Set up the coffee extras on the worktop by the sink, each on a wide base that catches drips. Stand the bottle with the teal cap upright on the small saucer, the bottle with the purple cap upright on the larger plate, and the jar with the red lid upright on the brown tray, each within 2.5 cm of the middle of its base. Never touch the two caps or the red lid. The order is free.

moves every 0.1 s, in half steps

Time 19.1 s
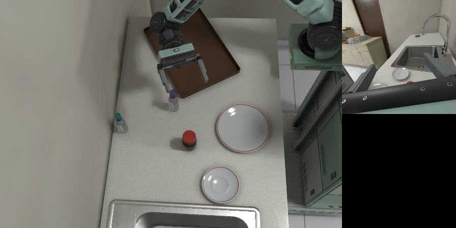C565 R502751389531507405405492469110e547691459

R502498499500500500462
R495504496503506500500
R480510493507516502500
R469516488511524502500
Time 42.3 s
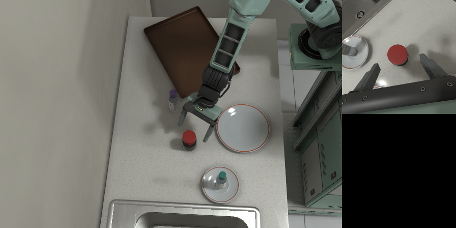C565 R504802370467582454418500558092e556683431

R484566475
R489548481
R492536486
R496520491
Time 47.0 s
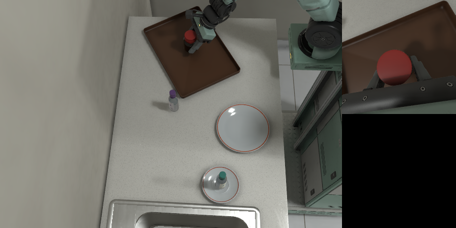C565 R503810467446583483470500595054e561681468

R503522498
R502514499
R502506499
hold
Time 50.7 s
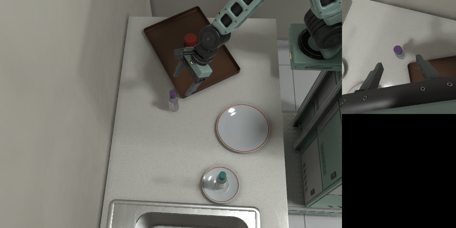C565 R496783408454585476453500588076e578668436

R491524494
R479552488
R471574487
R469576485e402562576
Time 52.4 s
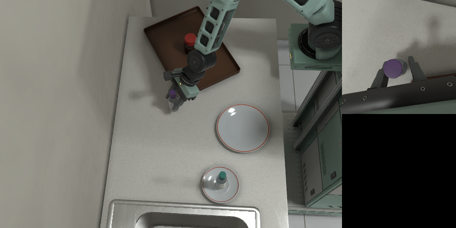C565 R486807403454585476453500589036e550688452

R502498499500500500488
hold
hold
hold
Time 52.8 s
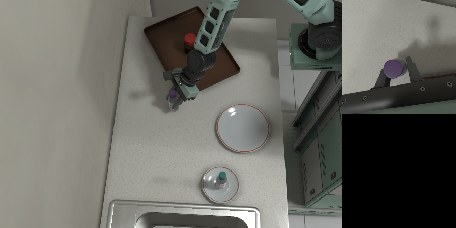C565 R486807403454585476453500589033e550688452

R506484501500500500496
R508458501
R519432506500496500500
R537416513500490500500
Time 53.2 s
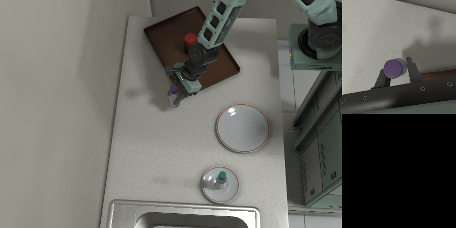C565 R489798404454585475452500588033e557681448

R557420520500482500500
R575438525500472500500
R586464529500466500500
R587484531500464500500
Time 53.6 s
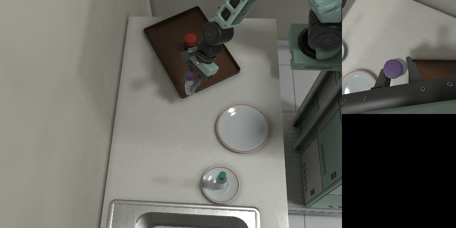C565 R504786410460585466435500576033e574670449

R585498525500462500500
R584506513500462500500
R583510499500462500500
R580514484500462500500
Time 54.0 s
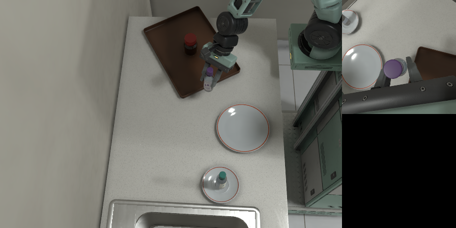C565 R521788412470585457417499556033e581667459

R575514470502464499500
R571516458502464499500
R566516447499464498500
R562516440499462498500
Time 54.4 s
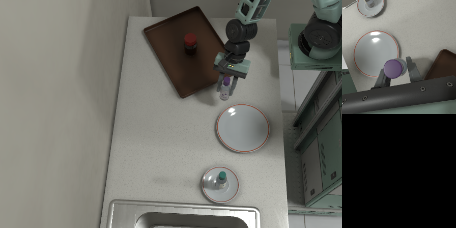C565 R535791403483585451405500533033e580668460

R559516432500462500500
R558518423500464500500
R554518421500468500500
R544514428500476500500
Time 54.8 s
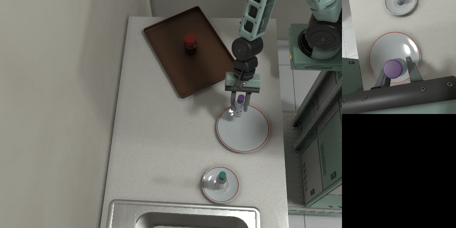C565 R546795387495586448400500508033e572672457

R534512441500484500500
R524508458
R514504472
R508500487
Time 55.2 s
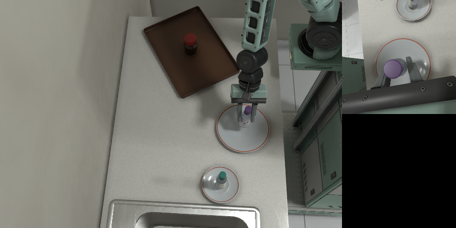C565 R551797379498586448400500504033e565675455

hold
hold
hold
hold
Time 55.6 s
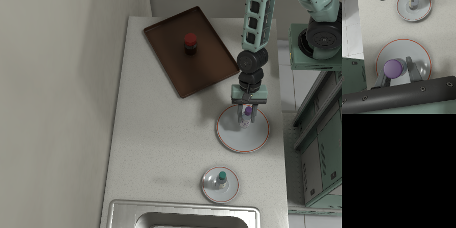C565 R551797379498585448400500504033e565676456

hold
R500500500
hold
hold
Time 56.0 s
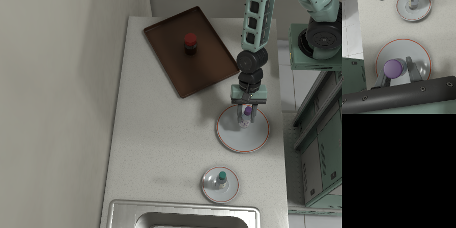C565 R551797379498585448400500504033e564676456

hold
R502516499
R502532499
R500538500
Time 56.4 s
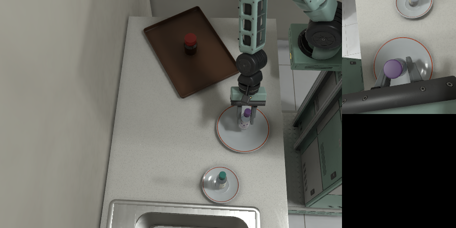C565 R550801379498586448400500504033e557682461

R502530499
R503522498
R502516499
hold
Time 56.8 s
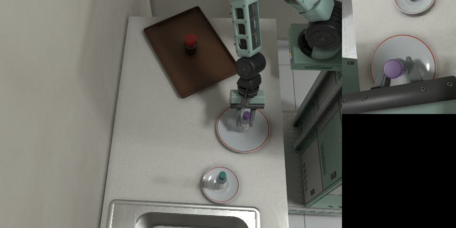C565 R550806379498585448400500504033e548692467

hold
R502502499500500500523
hold
hold
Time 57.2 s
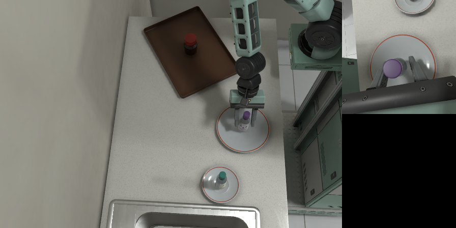C565 R550806379498585448400500504056e548693467

hold
hold
hold
R502476503500500500540
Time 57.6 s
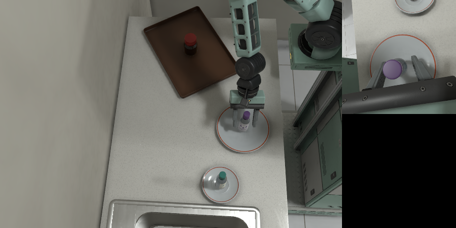C565 R550806379498585448400500504071e547693467

R503454508502500499540
R504440509501500502524
R502436506e628398417
R501434509
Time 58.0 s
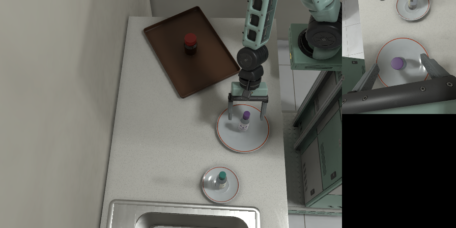C565 R551794381498585448400499504096e568674455

R502424513
R503418518
R504426519
R503438518
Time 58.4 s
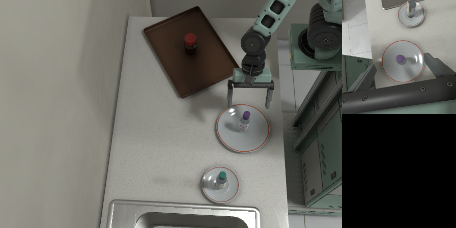C565 R551778385498585448400499504110e595662445

R502454513
R501468509
R501484504
hold
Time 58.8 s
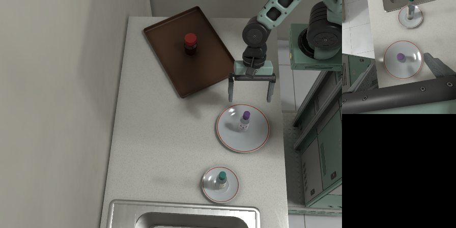C565 R551773387498585448400500504110e605660443

hold
hold
hold
hold
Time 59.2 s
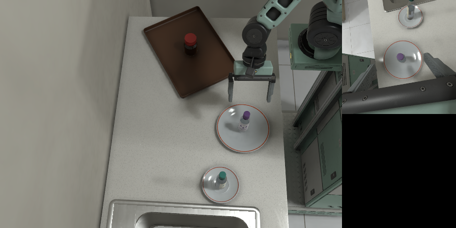C565 R551773387498585448400500504110e605660443

hold
hold
hold
hold
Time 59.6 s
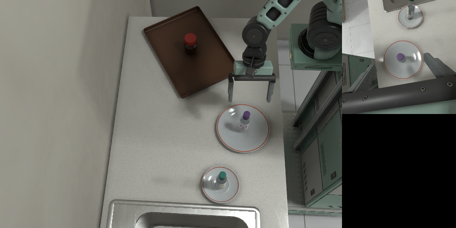C565 R551773387498585448400500504110e605660443

done
